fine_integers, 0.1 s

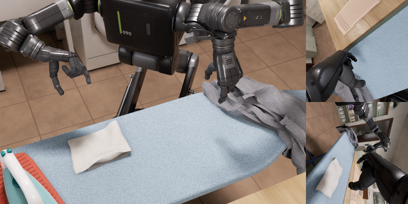R 534 -23 1061, 38 56 -73, -69 70 18, 48, tips 15 4 124, 15 89 126, 7 43 74, -10 40 66, -21 39 60. L 400 368 1067, -24 -25 -94, -65 -68 34, 47, tips 15 -4 124, 15 -89 125, 7 -43 74, -10 -40 66, -22 -39 60. Camera 1345 516 1893, -68 -25 -69, -35 94 2
53384,-2257,106071,-8642,23163,5642,4791,1481,352,12403,1500,8942,12553,662,4344,7402,-982,4025,6576,-2134,3879,5958,40023,36849,106664,26109,-10436,-1851,4731,1500,-404,12423,1476,-8939,12546,652,-4331,7432,-1010,-4016,6591,-2157,-3870,5964

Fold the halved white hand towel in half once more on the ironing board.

52608,-2454,106548,-8688,23188,5669,4767,1476,360,12405,1506,8883,12549,656,4425,7340,-984,4024,6548,-2094,3887,5942,40028,36834,106658,26112,-10437,-1849,4730,1497,-429,12420,1484,-8930,12526,650,-4332,7443,-1013,-4023,6607,-2106,-3907,5922
